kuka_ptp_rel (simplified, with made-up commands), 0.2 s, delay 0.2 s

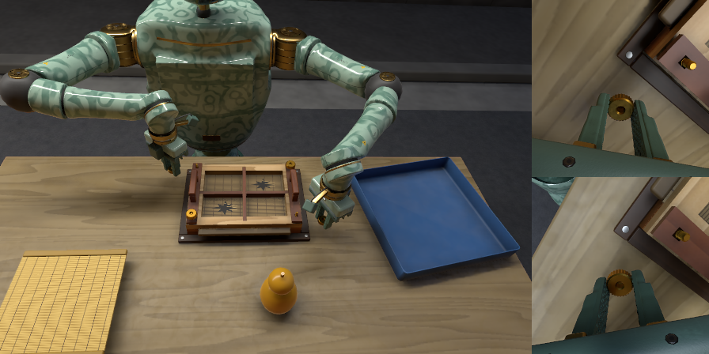R joints 107 32 -100 127 123 -97 -16, 356 -95 54, 1 1 -100, 65 76 1, 26. L joints 102 50 -96 89 126 -105 8, 534 309 54, 0 0 -100, -89 -45 0, 25. Torso joints 320. Base. Camera 1026 94 800, -65 7 -76, 5 100 5

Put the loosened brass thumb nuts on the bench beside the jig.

R: PTP_REL {A1 -0.95, A2 -0.25, A3 -1.92, A4 -0.08, A5 -2.90, A6 1.86, A7 7.33}
R: GRIP(12.3)
L: PTP_REL {A1 -2.30, A2 -0.01, A3 1.07, A4 -0.05, A5 -2.10, A6 1.07, A7 -7.05}
L: GRIP(12.1)
